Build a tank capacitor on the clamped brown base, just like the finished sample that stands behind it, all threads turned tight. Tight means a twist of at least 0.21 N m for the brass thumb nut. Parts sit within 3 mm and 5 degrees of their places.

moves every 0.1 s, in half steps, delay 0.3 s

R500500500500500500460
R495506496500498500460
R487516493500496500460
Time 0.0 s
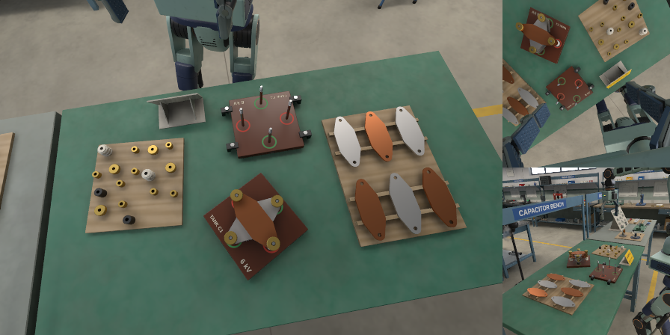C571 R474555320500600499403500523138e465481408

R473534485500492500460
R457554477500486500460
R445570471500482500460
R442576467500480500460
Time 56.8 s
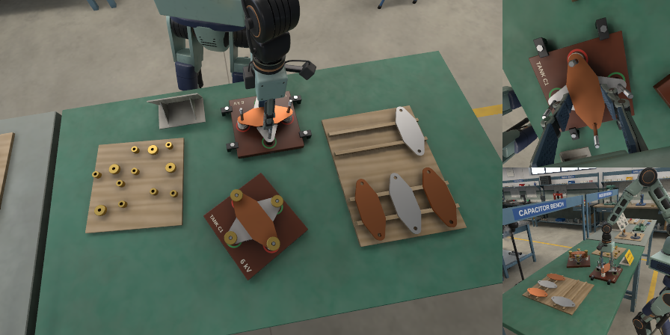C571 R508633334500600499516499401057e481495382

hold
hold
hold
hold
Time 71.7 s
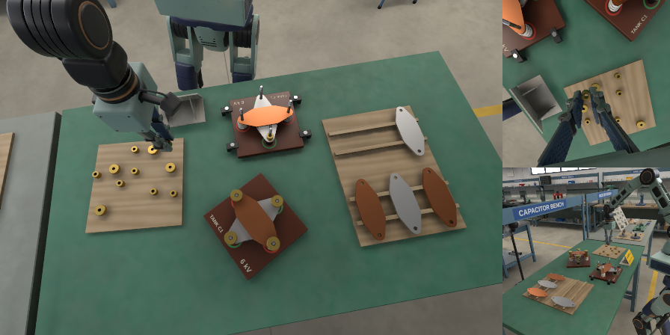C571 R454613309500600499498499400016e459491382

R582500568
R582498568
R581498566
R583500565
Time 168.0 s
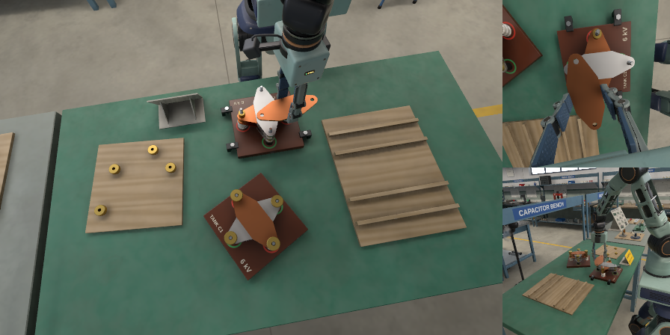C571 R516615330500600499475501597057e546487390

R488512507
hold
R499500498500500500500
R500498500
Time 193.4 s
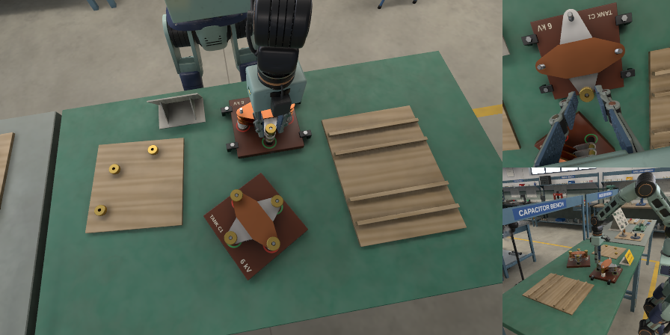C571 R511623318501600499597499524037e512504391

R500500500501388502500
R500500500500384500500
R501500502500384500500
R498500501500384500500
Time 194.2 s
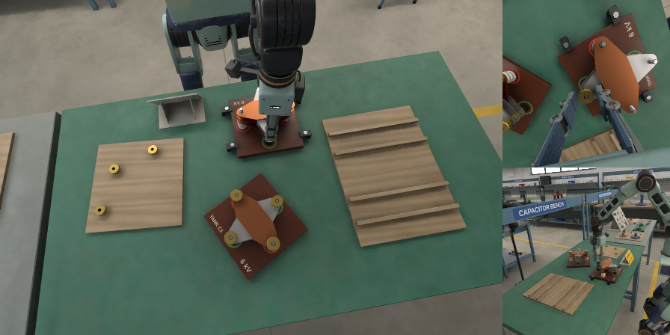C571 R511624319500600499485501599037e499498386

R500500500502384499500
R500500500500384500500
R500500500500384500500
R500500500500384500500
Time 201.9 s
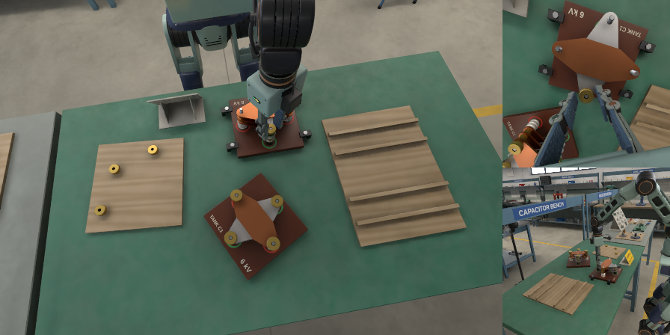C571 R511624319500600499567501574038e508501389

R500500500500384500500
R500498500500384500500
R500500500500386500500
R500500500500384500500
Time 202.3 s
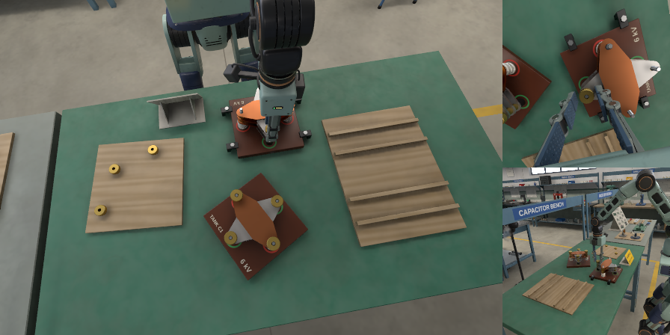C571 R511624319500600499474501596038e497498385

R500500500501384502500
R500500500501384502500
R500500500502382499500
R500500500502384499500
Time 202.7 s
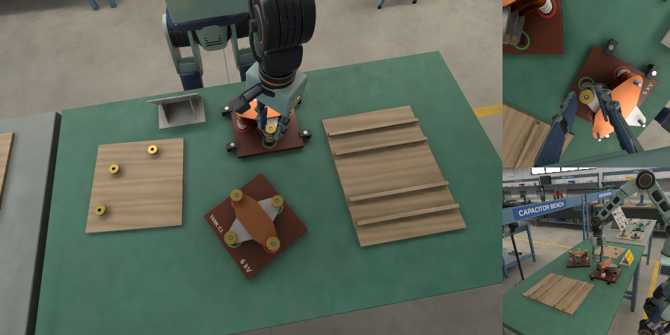C571 R511624318500600499414501551038e492497383

R500500500500386500500
R501500502500384500500
R498500501500386500500
R498500501500384500500e476502488
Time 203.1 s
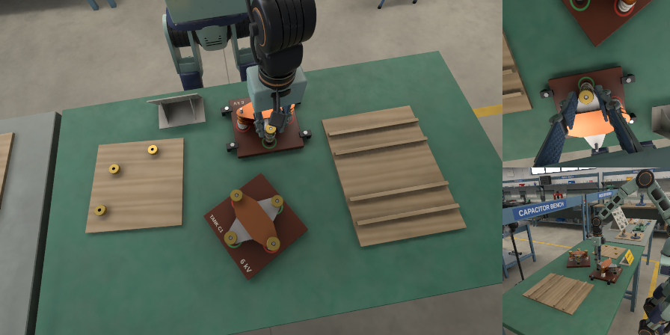C571 R511624318500600499406500465038e485496380

R500500500501384502500
R502500499501382502500
R500500500500384500500
R500500500499384498500
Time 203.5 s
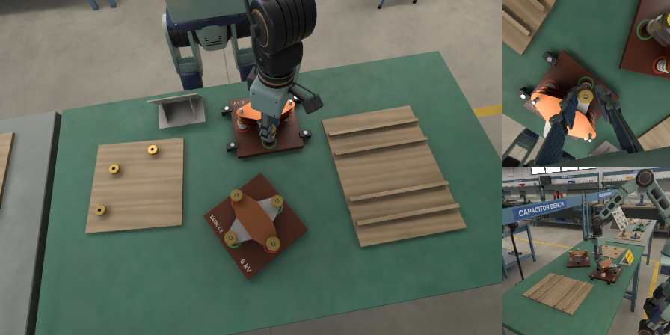C571 R511624318500600499467499406038e478496377

R500500500502384499500
R500500500500384500500
R500500500500384500500
R500500500500384500500
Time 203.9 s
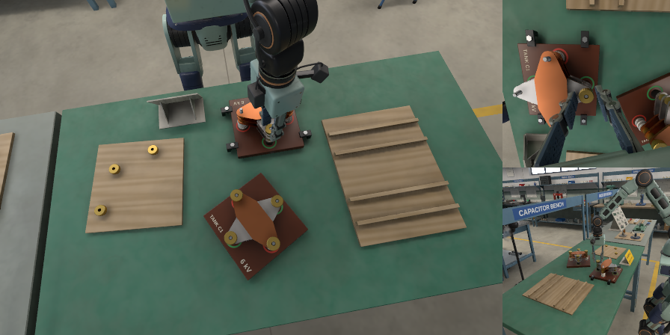C571 R511624318500600499553499415038e472497374

R500502500500384500500
R500500500500384500500
R500500500500392500500
R499500498500432500500
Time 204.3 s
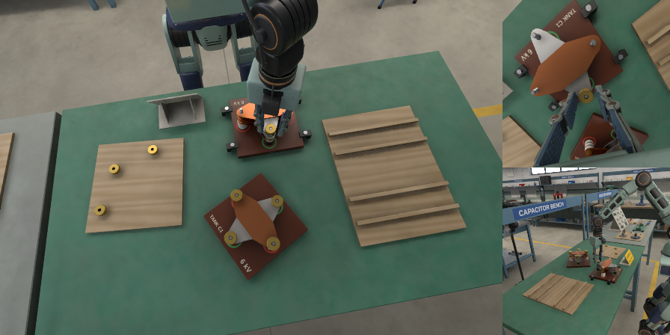C571 R511624318500600499599500487038e464500371

R500500500502476499500
hold
hold
R500500500500502500463
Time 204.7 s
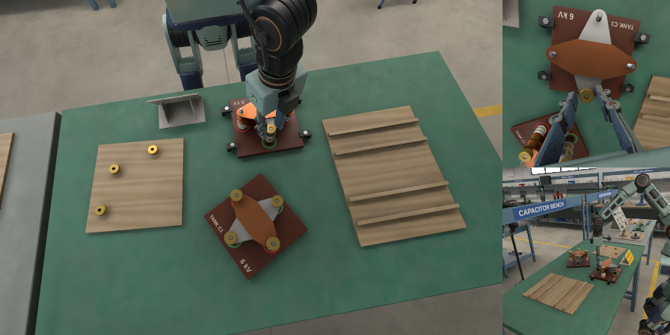C571 R510624318500600499581500558038e458503367

hold
hold
hold
hold
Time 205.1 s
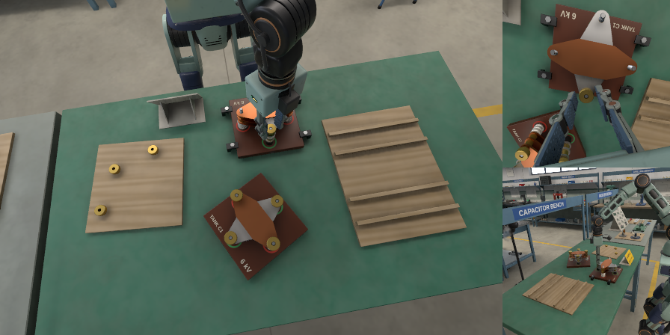C571 R511624318500600500582500558035e458503367

hold
R500500500500508500500
R500500500500548500500
R500502500500590500500
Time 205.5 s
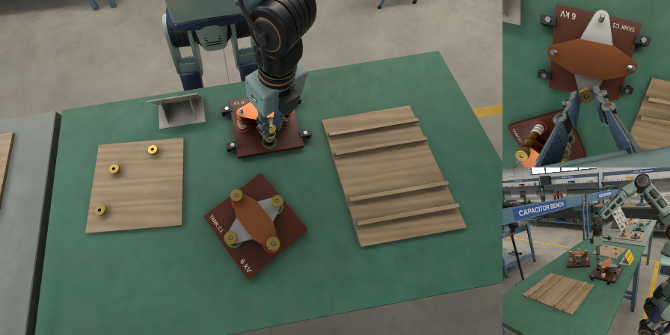C571 R511624318500600500582500558027e458503367

R500502500500610500500
R500502500500614500500
R500502500500612500500
R500502500500612500500
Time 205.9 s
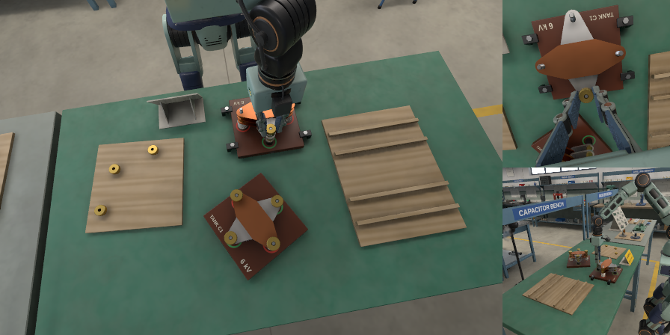C571 R511624318501600499600499504027e463501370

R500502500500614500500
R500502500500616500500
R500502500501612502500
R500502500501614502500
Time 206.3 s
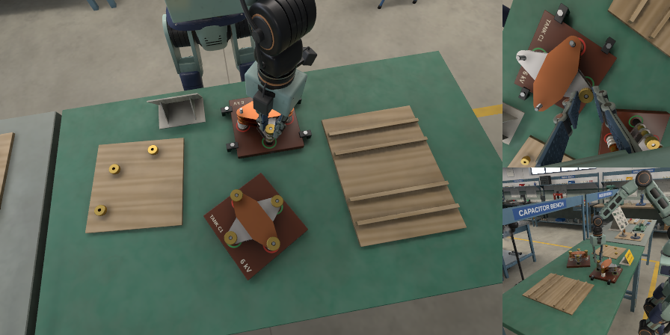C571 R511624318501600499568499427027e470498373

R500502500500612500500
R500502500500614500500
R500502500501614502500
R500502500501614502500
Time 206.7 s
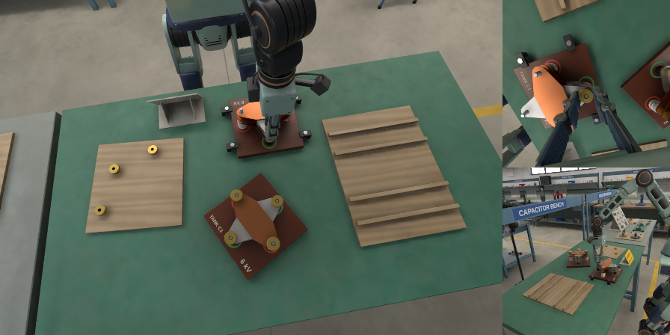C571 R511624318501600499500499400027e475497376

R500502500500612500500
R500502500500614500500
R500502500500612500500
R500502500500612500500
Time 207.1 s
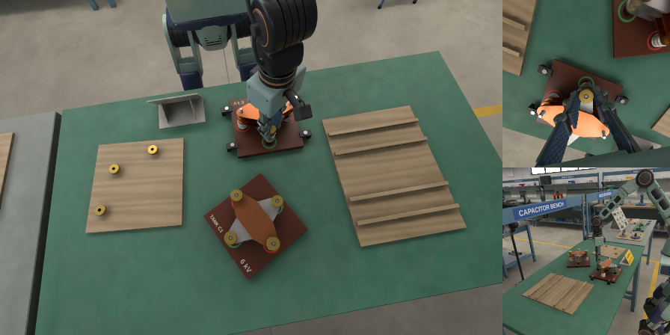C571 R511624319500600499423500436027e482496379

R500502500500612500500
R500502500500612500500
R500502500500614500500
R500502500500612500500
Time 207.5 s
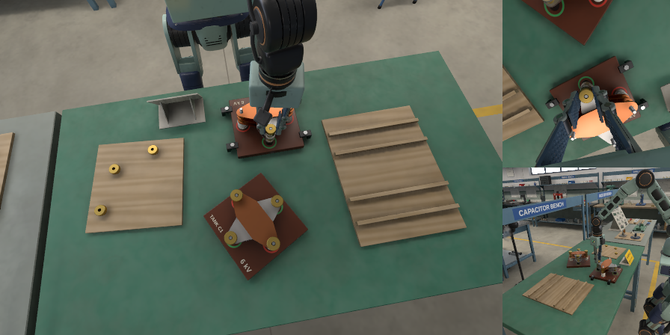C571 R511624319500600500404500527027e490497382

R500502500498614501500e539508515
R500502500498612501500
R500502500497614500500
R500502500497614500500
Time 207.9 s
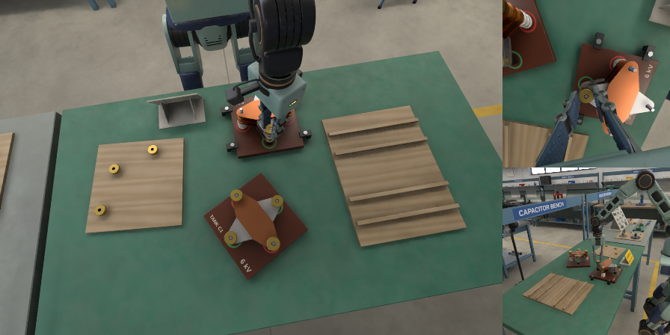C571 R511624319500600500458500591027e497498385

R499502498498612501500
R499502498498614501500
R502502499500616500500
R500500497500608500500
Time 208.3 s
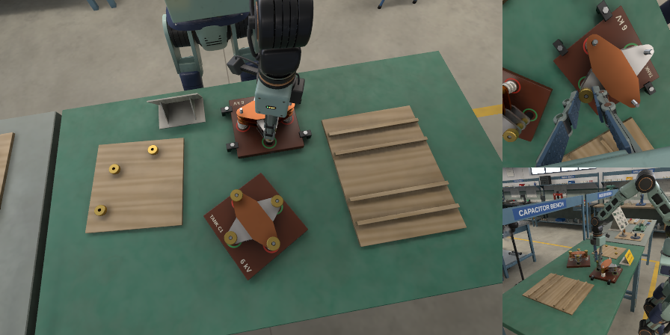C571 R511624319501600500531500595027e502499387

R500500500498568501500
R500500500498526501500
hold
hold
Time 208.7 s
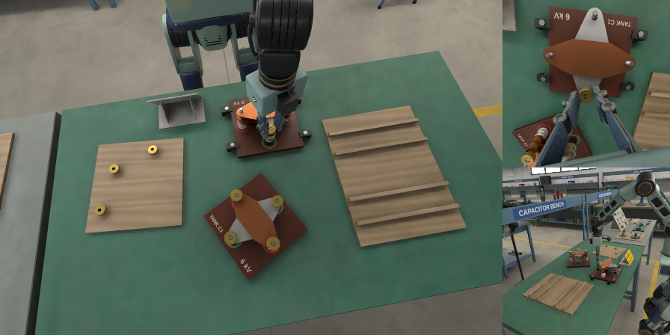C571 R511624318500600499590500543027e511503390

R500500500500510500500
R500500500500520500500
R500500500500524500500
R500500500500524500500
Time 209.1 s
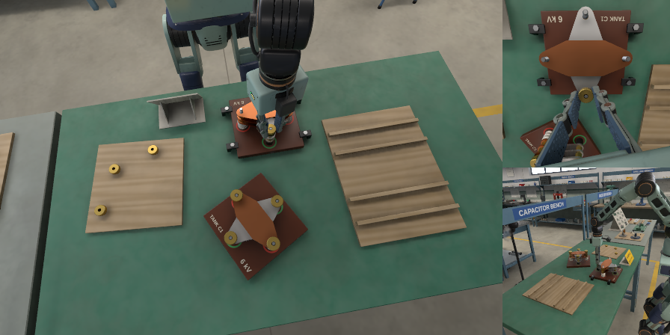C571 R511624318500600499592500539027e511503390

R500500500500514500500
hold
R500500500500502500500
hold
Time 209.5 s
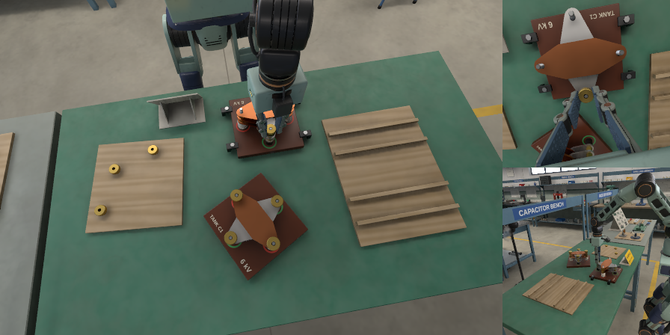C571 R511624318500600499597500525026e513504391

R500500500500502500511
hold
hold
hold
hold
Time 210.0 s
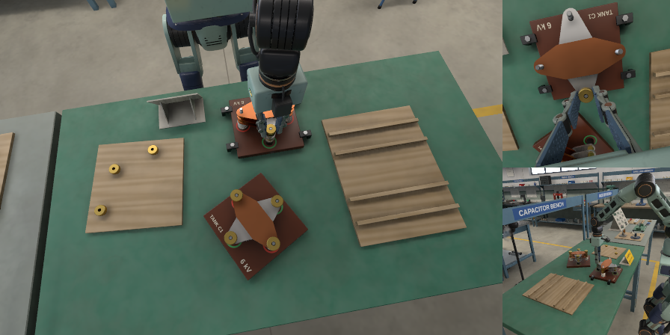C571 R511624318500600499597500524037e513504391

hold
R500484500500484500500
R496468501500466500500
R474454499500442500500
R449450496500420500503
R422466494503408500500
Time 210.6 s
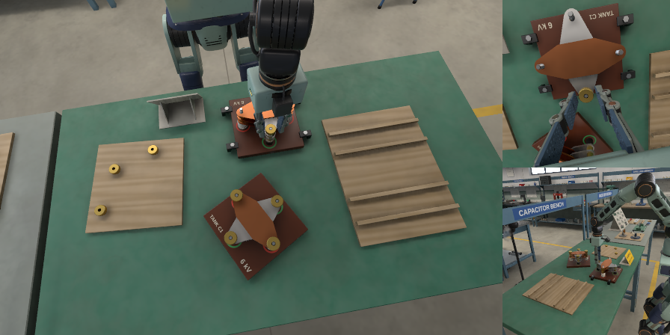C571 R511622318500600499595500532037e511502392

R402488494503402500500
R395500495502400499500
R394500496500400500500
R396498496501400502500
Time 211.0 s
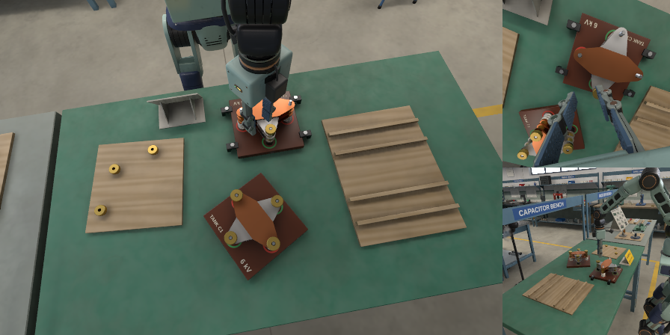C571 R498614318500600500559500581040e497495390

R397498493501400502500
R397500493500400500500
R397500493500402500500
R395500495500402500500e447502483
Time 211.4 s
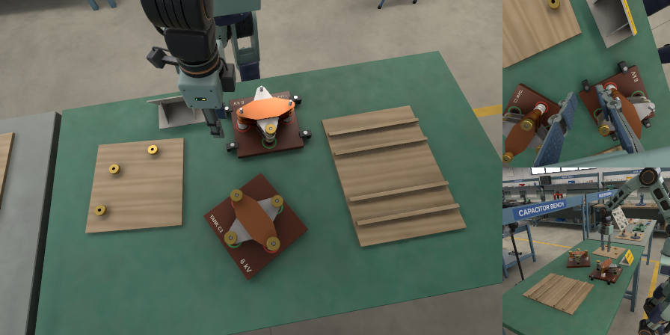C571 R477614316500600500495500600040e485492387

R397502493500400500500
R395502495500398500500
R398506495500400500500
R418536495500400500500
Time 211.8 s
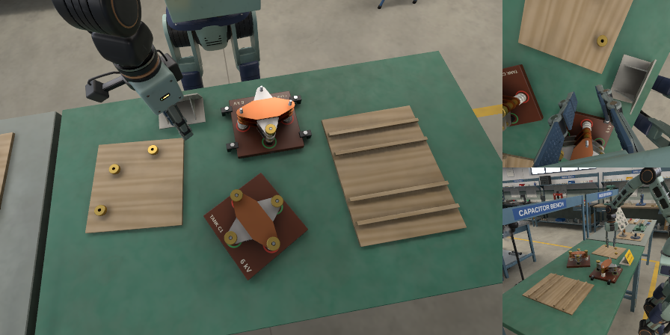C571 R454614315500600500429500570040e472491383

R442568497498402501500
R468582497498418501500
R486578501498436501500
R498556501498464501500
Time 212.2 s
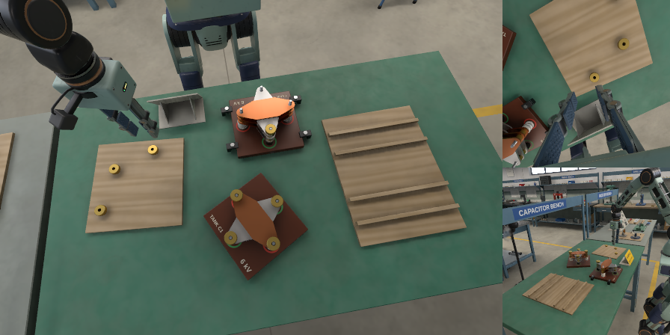C571 R431619313501600500400501491040e455496376

R500532500
R501514502500500500500
R500504500
hold
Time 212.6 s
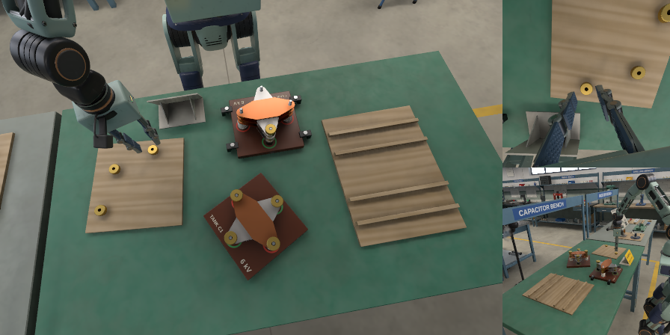C571 R428634313500600499411500454040e450501370

hold
R500514500
R500526500
R499530498
